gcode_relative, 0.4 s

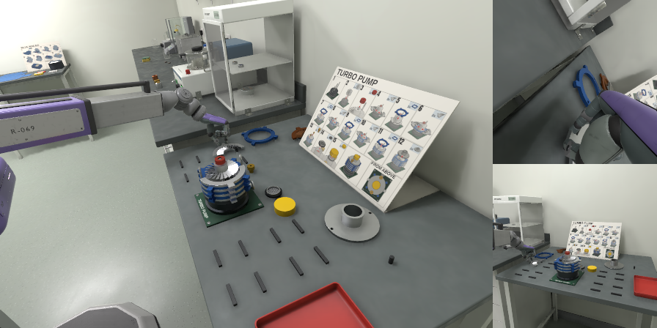R 794 112 16, -6 -33 -94, 98 -19 0, 0, tips 15 35 120, 16 60 122, 6 33 80, -8 29 72, -17 30 64. Base. Camera 401 -760 516, 41 73 -54, 83 -54 -11

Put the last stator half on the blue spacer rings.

G91 G1 X-0.6 Y-0.7 Z7.4
M100 (middle) 1.1 -1.3 -6.4
M100 (ring) 0.3 -1.6 -5.6
M100 (little) 0.3 0.2 -2.8
